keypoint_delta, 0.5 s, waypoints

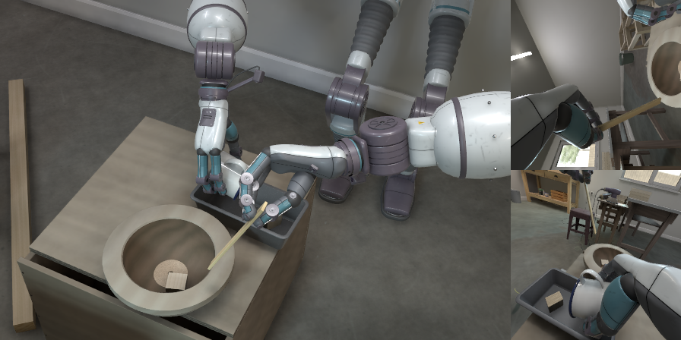R -12 1011 977, 29 95 -12, -40 1 -92, 74, tips 21 10 153, 29 106 154, 6 104 154. L 41 790 674, -54 35 -77, 84 29 -45, 0, tips 23 -48 153, 30 -69 155, 6 -65 153. Camera 1483, 4 71 70, 100 -5 0

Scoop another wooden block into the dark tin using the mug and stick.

R549500478429512516440512543t502529497i500481499m501491498 L500500500t500479492i499512496m500508496
